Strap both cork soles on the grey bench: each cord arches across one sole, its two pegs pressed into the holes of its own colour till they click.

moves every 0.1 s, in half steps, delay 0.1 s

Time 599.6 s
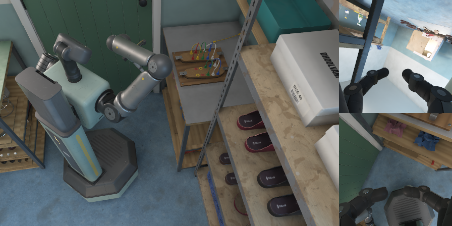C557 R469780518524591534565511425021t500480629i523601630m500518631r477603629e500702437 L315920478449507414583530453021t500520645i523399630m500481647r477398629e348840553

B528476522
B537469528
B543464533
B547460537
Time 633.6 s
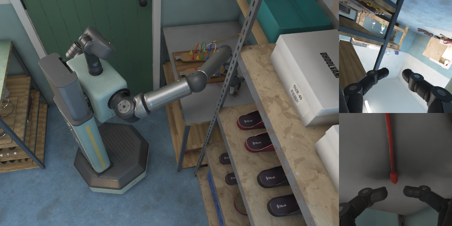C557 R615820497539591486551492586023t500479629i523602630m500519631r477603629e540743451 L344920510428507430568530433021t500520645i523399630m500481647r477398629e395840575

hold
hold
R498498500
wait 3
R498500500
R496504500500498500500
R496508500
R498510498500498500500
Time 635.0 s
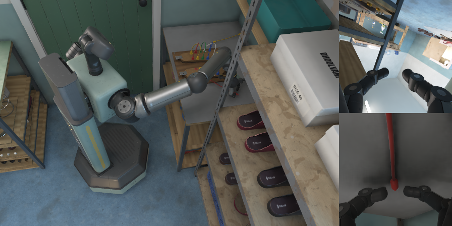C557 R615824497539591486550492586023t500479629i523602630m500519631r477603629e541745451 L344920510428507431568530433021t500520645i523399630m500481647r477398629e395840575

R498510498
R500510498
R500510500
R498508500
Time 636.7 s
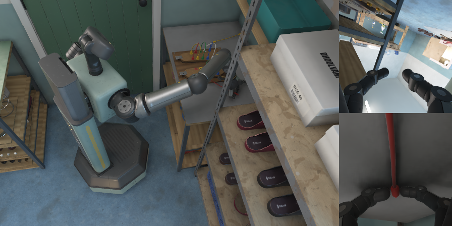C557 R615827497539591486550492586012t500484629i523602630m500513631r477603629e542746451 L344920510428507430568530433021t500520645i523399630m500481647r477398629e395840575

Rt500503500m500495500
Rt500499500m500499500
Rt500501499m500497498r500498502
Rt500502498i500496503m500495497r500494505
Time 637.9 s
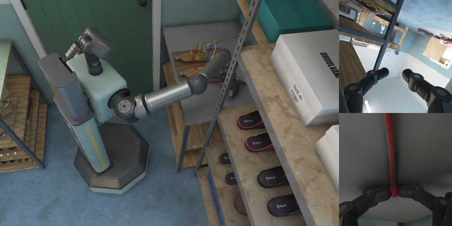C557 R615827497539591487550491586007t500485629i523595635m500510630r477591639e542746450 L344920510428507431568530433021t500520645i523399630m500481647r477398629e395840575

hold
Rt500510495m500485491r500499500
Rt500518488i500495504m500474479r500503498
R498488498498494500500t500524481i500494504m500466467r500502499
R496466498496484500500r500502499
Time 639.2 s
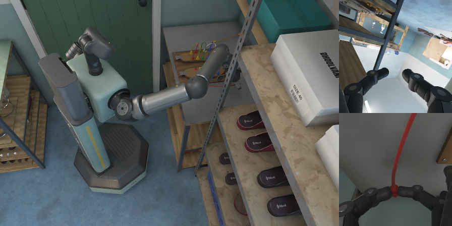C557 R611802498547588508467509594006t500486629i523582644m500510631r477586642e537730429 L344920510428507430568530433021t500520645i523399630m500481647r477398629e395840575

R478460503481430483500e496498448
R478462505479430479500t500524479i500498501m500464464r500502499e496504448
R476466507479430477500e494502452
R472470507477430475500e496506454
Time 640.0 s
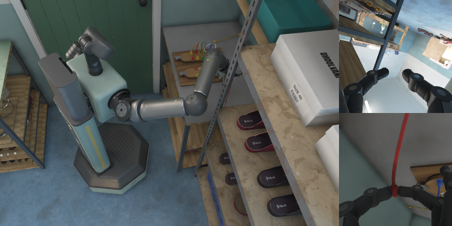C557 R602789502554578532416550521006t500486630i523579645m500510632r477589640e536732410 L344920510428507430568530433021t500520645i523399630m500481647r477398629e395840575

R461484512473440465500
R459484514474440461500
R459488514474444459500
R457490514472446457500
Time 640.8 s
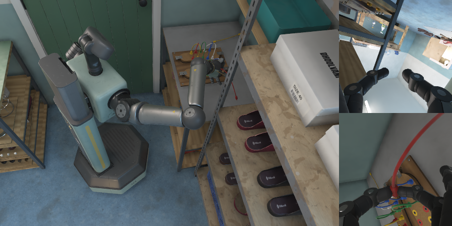C557 R583784509560560553484574435006t500486630i523578645m500510632r477589640e534737397 L344920510428507430568530433021t500520645i523399630m500481647r477398629e395840575

R451522532464468452500
R452548546462480456500
R464572556462490460500t500523480i500499500m500466466
R475586561462498462500t500520484i500497501m500469472r500498501
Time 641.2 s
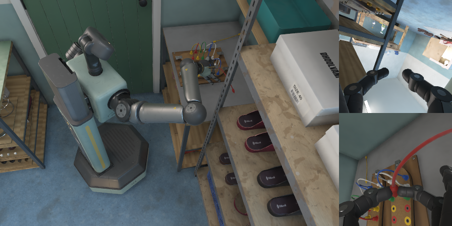C557 R573791517568553551522552417006t500486630i523578645m500510632r477589640e536731414 L344919510428507431568530433021t500520645i523399630m500481647r477398629e395840575

R486580551465500466500t500517487i500495502m500473478r500496503e499476674
R488566538469500471500t500514490i500495502m500477483e487490654
R493548520479502479500t500513490i500497501m500478484r500497502
R496534508487502485500t500512491i500500499m500480485r500499500
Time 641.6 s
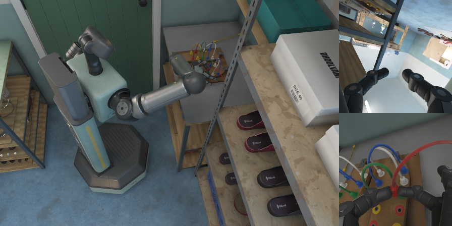C557 R570808527580546539532523408006t500486630i523574647m500510632r477585642e535729446 L344920510428507431568530433021t500520645i523399630m500481647r477398629e395840575

R498520502i500503499r500502499
R498508500498500498500
Ri500503499r500500499
Rr500502499
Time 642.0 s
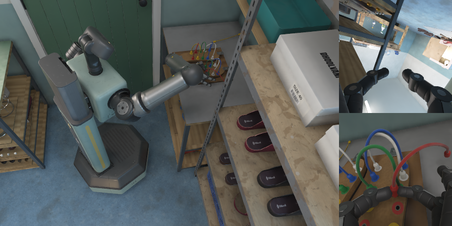C557 R570812528582544537533518407006t500486629i523576646m500510632r477587641e534730451 L344920510428507431568530433021t500520645i523399630m500481647r477398629e395840575

hold
Rr500498501
Rr500501499
hold
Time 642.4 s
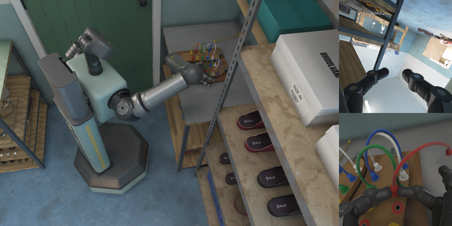C557 R570812528582544537533518407006t500486629i523577646m500510632r477585642e534730451 L344920510428507430568530433021t500520645i523399630m500481647r477398629e395840575

hold
hold
hold
R490502496490500492500
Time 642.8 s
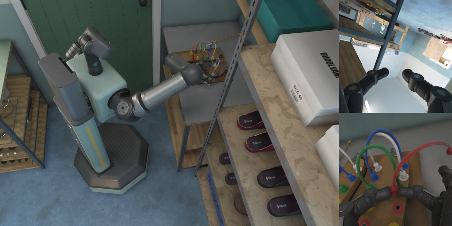C557 R570812528582544537533518407006t500486629i523577646m500510632r477584643e534730451 L344920510428507430568530433021t500520645i523399630m500481647r477398629e395840575

R482504495483502483500e467488573
R478504499481502479500t500514491i500501500m500478484e448480594
R480502499483502479500e442482590
R488504497491502488500t500513491m500480485e457490562
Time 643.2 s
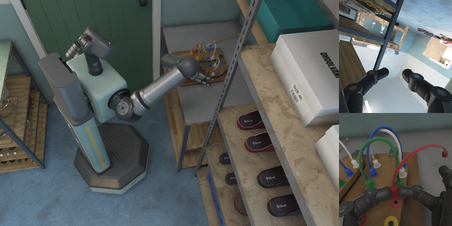C557 R567813527587538532533503406006t500486629i523577645m500510632r477584643e525726467 L344920510428507431568530433021t500520645i523399630m500481647r477398629e395840575

R496506496e477494531
R500504496
R498502498500500500500
hold
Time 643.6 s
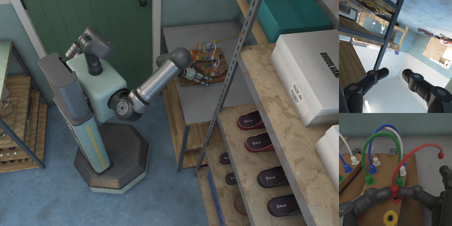C557 R566814527588536530533499406006t500486629i523578645m500510632r477584643e522726472 L344920510428507430568530433021t500520645i523399630m500481647r477398629e395840575

R500498498
hold
R500500498e496498504
R500504498e490494508
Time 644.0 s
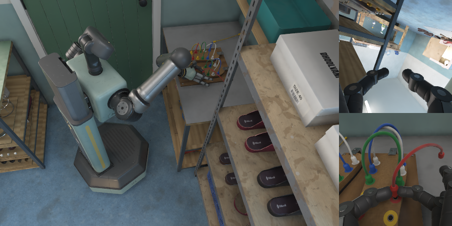C557 R566814527588536530533499406006t500486629i523578645m500510632r477584643e521725472 L344920510428507430568530433021t500520645i523399630m500481647r477398629e395840574

R500504498e485494511
R498504498e487494511
R498504498502498500500e494498508
R498504498
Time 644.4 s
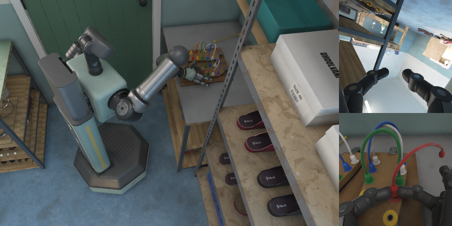C557 R566815527588536530533499406006t500486629i523578645m500510632r477584643e519724474 L344920510428507430568530433021t500520645i523399630m500481647r477398629e395840575

R500502498500500500500
R500502498t500515490m500476482
Rt500518488m500473478
Rt500520486m500470474
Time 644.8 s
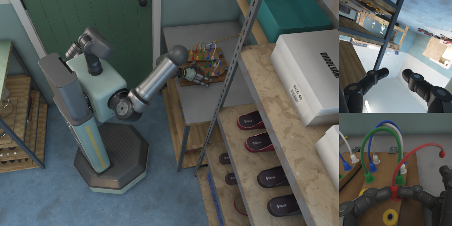C557 R566815527588536531533499406006t500486629i523578645m500510632r477584643e519724474 L344920510428507430568530433021t500520645i523399630m500481647r477398629e395840574

Rt500522483m500468469
Rt500524480m500466465
Rm500465463
hold
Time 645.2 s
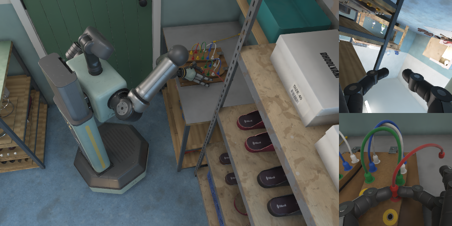C557 R566815527588536531533499406006t500486629i523578645m500510631r477584643e519724474 L344920510428507431568530433021t500520645i523399630m500481647r477398629e395840574

R500502496
hold
R500504496
hold
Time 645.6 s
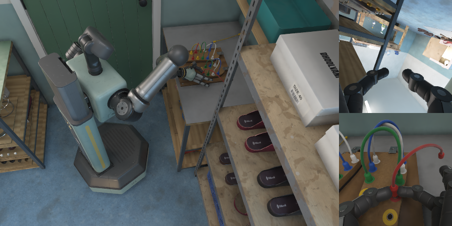C557 R566815527588536531533499406006t500486630i523578645m500510631r477584643e519724474 L344920510428507430568530433021t500520645i523399630m500481647r477398629e395840574

hold
hold
R500504496
R502506496
R502508498
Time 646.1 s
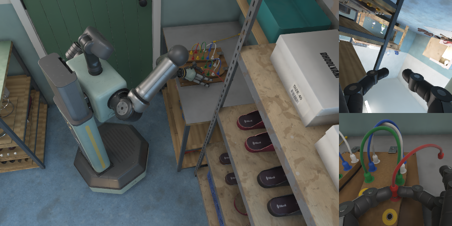C557 R566816527588536531533499406006t500486630i523578645m500510631r477584643e519725474 L344920510428507430568530433021t500520645i523399630m500481647r477398629e395840574

R500508498
hold
hold
hold
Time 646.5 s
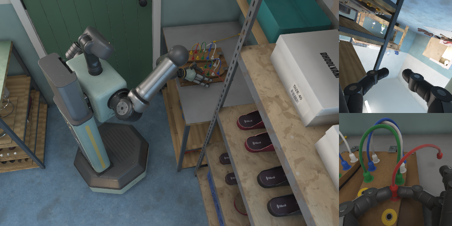C557 R566816527588535531533499406006t500486630i523578645m500509631r477584643e519725475 L344920510428507431568530433021t500520645i523399630m500481647r477398629e395840574

hold
R500502496
R500498496t500520485m500470475r500503498
Rt500507495m500488493r500501499
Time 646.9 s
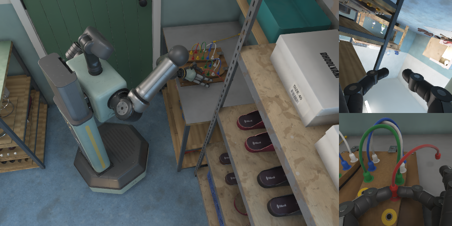C557 R566816527588536531533499406006t500486630i523578645m500509631r477584643e519725474 L344920510428507431568530433021t500520645i523399630m500481647r477398629e395840574

Rt500499500m500499500r500501500
Rm500501500
Rt500499500r500502499
Rt500499500m500502500
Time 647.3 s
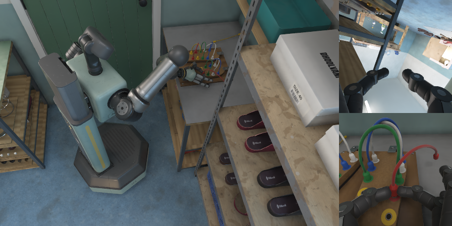C557 R566816527588536531533499406008t500484630i523578645m500510632r477584643e519725474 L344920510428507430568530433021t500520645i523399630m500481647r477398629e395840575

Rt500497499i500505498m500504499r500504498
Rt500494499i500511494m500508499r500508495
Ri500517490m500506499r500507496
Rt500498500i500516489m500503500r500511492
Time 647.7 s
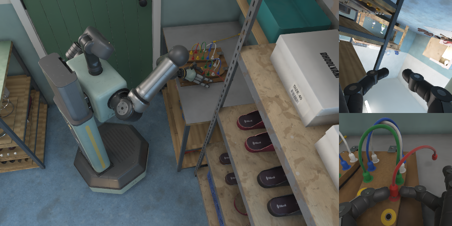C557 R566816527588536531533499406016t500481629i523584642m500515631r477588641e519725474 L344920510428507430568530433021t500520645i523399630m500481647r477398629e395840575

R500498500t500501500r500507495
R506490502i500508493r500508494
R512484503t500502500i500506495r500507494
R510488500i500505496
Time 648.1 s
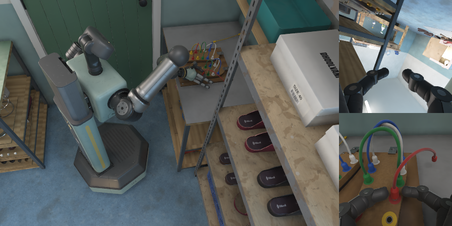C557 R568814527588536531533499406018t500481629i523599632m500517631r477598633e520724473 L344920510428507430568530433021t500520645i523399630m500481647r477398629e395840575

hold
Rr500504496
Rt500501500m500498500r500504497
Rt500505500m500495500
R500498498m500495500
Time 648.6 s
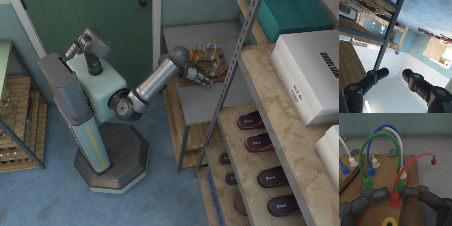C557 R568814528588536531533499406016t500482629i523603629m500516631r477600631e520724472 L344920510428507430568530433021t500520645i523399630m500481647r477398629e395840575

Rm500495500
Rt500499500m500495500
Rm500494500
Rt500503498i500499501m500493496r500499501
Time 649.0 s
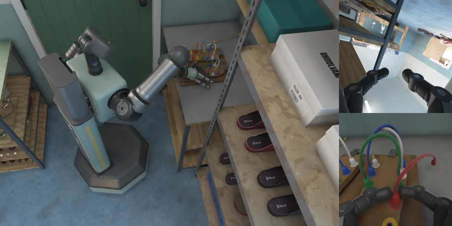C557 R568814528588536531533499406009t500485629i523603629m500511631r477602629e520724472 L344920510428507430568530433021t500520645i523399630m500481647r477398629e395840575

Rt500511493i500495504m500484488r500495504
Rt500513492i500494505m500483487r500494505
Rt500514492i500494505m500482488r500494505
Rt500514492i500494505m500480486r500494505
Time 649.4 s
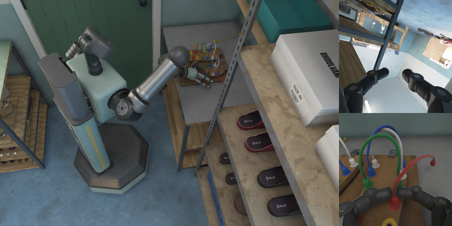C557 R569814528588536531533499406002t500487627i523598633m500507629r477598633e520723472 L344920510428507430568530433021t500520645i523399630m500481647r477398629e395840575

Rt500516490i500494505m500476482r500494505
Rt500518488i500493505m500473478r500493505
Rt500520486i500493505m500471475r500493505
Rt500522484i500496503m500468471r500496503
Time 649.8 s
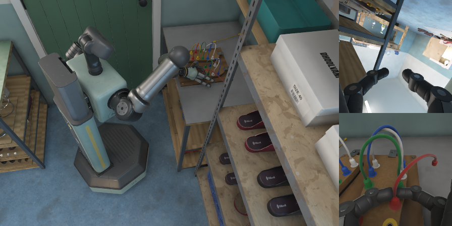C557 R569814528588536531533499406001t500488627i523593637m500507628r477593638e520723472 L344920510428507430568530433021t500520645i523399630m500481647r477398629e395840574

Rt500522483i500496502m500468470r500496502
R498506498i500499501r500499501
R498510498
R498516498i500498501m500468471r500498501
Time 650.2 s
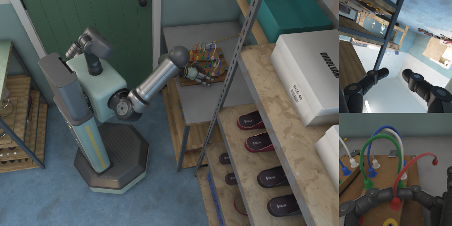C557 R569814528588535531533499406000t500490626i523587641m500507628r477587641e520724472 L344920510428507430568530433021t500520645i523399630m500481647r477398629e395840574

R498522496t500521484i500499500r500499500
R498528496
R498528496i500498501r500498501
R496526494t500521485i500496502m500468472r500496502
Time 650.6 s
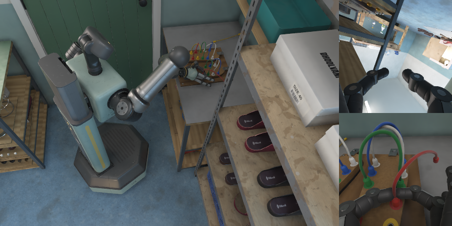C557 R569815528588535531533500406000t500490626i523586641m500507627r477586641e520725473 L344920510428507431568530433021t500520645i523399630m500481647r477398629e395840574

R496526494i500495503r500495503
hold
hold
hold
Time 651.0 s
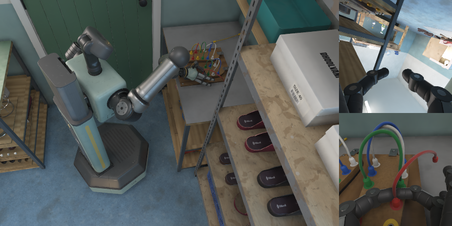C557 R569815528588535531533500406000t500490626i523582644m500507627r477582644e521725473 L344920510428507431568530433021t500520645i523399630m500481647r477398629e396840574

hold
R496514494t500519487i500502499m500470476r500502499
R496502494t500509495i500510494m500483490r500510494
R496502494t500497501i500516490m500502500r500516490
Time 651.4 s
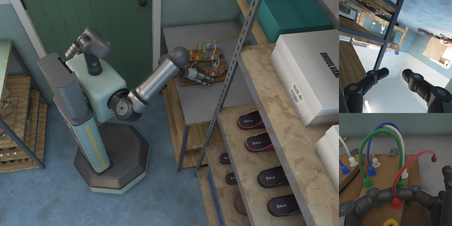C557 R569815528588536531533500406000t500490626i523582644m500506627r477582644e521725472 L344920510428507431568530433021t500520645i523399630m500481647r477398629e395840574

R494498494t500497503m500505503
R486484493500500504500t500494503i500510492m500510503r500510492
R478466489499502512500t500491502i500507494m500513502r500507494
R475444485501508528500i500506494m500510501r500506494
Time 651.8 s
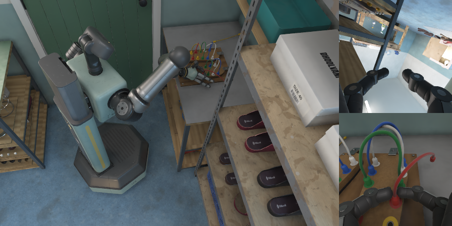C557 R567813528587539530533500406010t500485629i523597634m500513630r477597634e520721468 L344920510428507430568530433021t500520645i523399630m500481647r477398629e395840575

R475434485500512544500t500496500i500505496m500504500r500505496
R477434487500514554500e505456394
R480438491498518558500
R484440493496520558500m500499500
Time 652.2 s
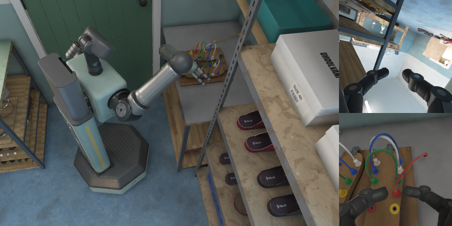C557 R562800525572565522522509403022t500480629i523603629m500519631r477603629e521711447 L344919510428507430568530433021t500520645i523399630m500481647r477398629e395840575

R488446493496520556500m500499500
R490452494496518548500
R492464494494516536500
R494474496495512526500
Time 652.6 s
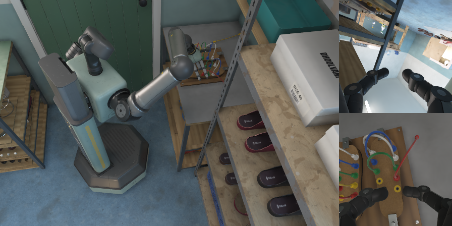C557 R559789524546588511504510401021t500480629i523603629m500518631r477603629e521710444 L344919510428507430568530433021t500520645i523399630m500481647r477398629e395840575

R496482498495508518500
hold
R500498498500502502500
R500500498
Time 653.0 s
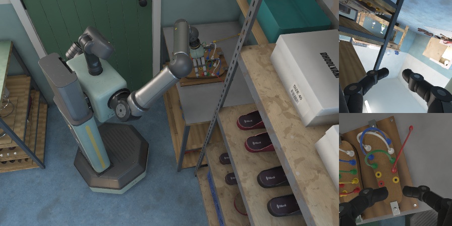C557 R559786523536593506498508400021t500480629i523603629m500518631r477603629e520710446 L344920510428507431568530433021t500520645i523399630m500481647r477398629e395840575

R498498498500500500500
hold
hold
R500500498
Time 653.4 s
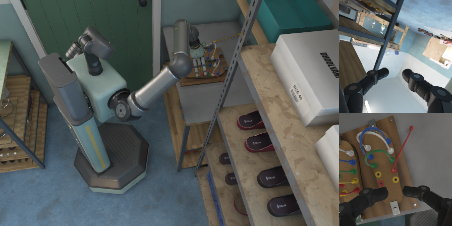C557 R558786523536593506497508400021t500480629i523603629m500518631r477603629e520710446 L344920510428507430568530433021t500520645i523399630m500481647r477398629e395840575

hold
hold
hold
hold
R487490487504500500500t500499500m500501500
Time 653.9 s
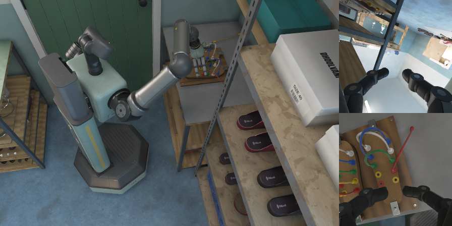C557 R559787523536593506497508400021t500480629i523603629m500518631r477603629e520710446 L344920510428507430568530433021t500520645i523399630m500481647r477398629e395840575

R471482473506498500500
R452476456512498503500
R438478445514498503500e502494410
R433484439516496503500e500500404
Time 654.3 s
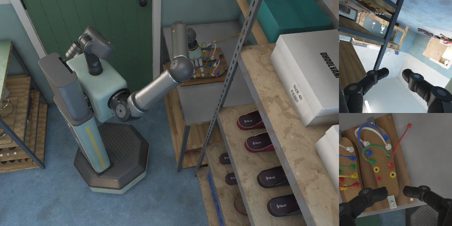C557 R551783517535593513498514401022t500479629i523603629m500519631r477603629e520708431 L344920510428507430568530433021t500520645i523399630m500481647r477398629e395840575

R432490441516496503500e502508406
R442496449514498503500e503514422
R454498458512498503500e503516438
R467500471508498502500
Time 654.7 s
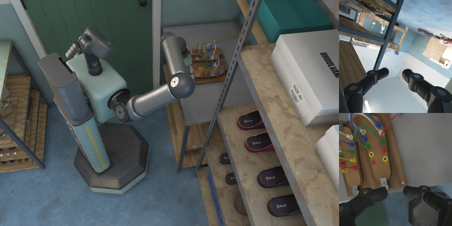C557 R538781506534591524500525403022t500479629i523603629m500519631r477603629e521711413 L344920510428507430568530433021t500520645i523399630m500481647r477398629e395840575

R477500481
R488500489
R496498496
hold
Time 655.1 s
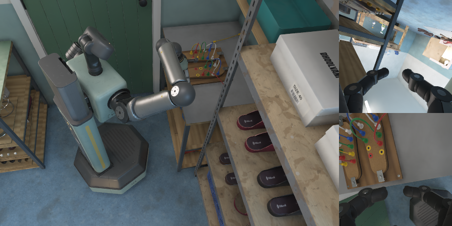C557 R534781502533591526501528404022t500479629i523603629m500519631r477603629e521712410 L344920510428507430568530433021t500520645i523399630m500481647r477398629e395840575

R498498500
B501500501
R498498498502500500500 B505500508
B515500520
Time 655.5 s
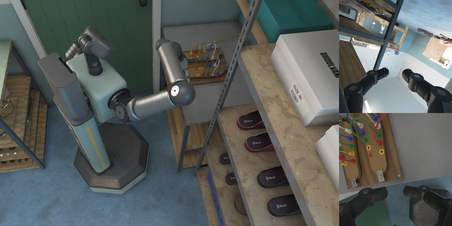C557 R534781503533591527501528404022t500479629i523603629m500519631r477603629e521712410 L344920510429507430568530433021t500520645i523399630m500481647r477398629e395840575

B526500535
B536500548
B543500559
B548501567
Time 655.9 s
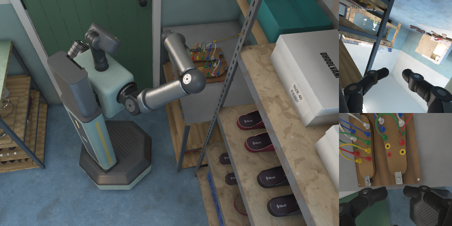C557 R538781529528590532514529405022t500479629i523603629m500519631r477603629e539712436 L349919510439507421577530443021t500520645i523399630m500481647r477398629e391840581

B551501572
B551501571
B551501570
B548502566
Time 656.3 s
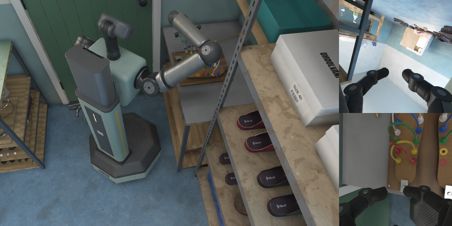C557 R538781571521591537534529411022t500479629i523603629m500519631r477603629e558712480 L357919512458507410587530461021t500520645i523399630m500481647r477398629e383840590

B541501558
R496498498 B533500547
B524500534
B514500519
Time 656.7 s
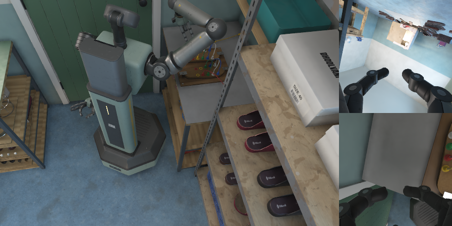C557 R532781599515591539547528416022t500479629i523603629m500519631r477603629e565712511 L362920514471507404592530475021t500520645i523399630m500481647r477398629e375840594

R500498496500500500500
R500498496
hold
hold
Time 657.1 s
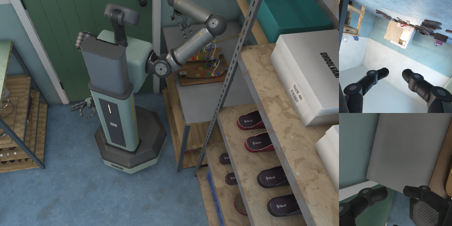C557 R531781600515591540548528417022t500479629i523603629m500519631r477603629e566712514 L362920513472507404592530476021t500520645i523399630m500481647r477398629e375840595

hold
hold
hold
hold
R514500503502514504500
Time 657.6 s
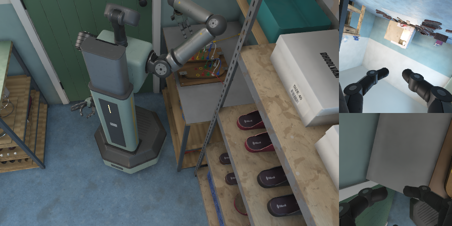C557 R531781601515591539548528417022t500479629i523603629m500519631r477603629e566712514 L363920514472507404592530476021t500520645i523399630m500481647r477398629e375840595

R530502507504530510500
R550508512507548516500
R563512515509560518500
R573518517509568520500e514518507
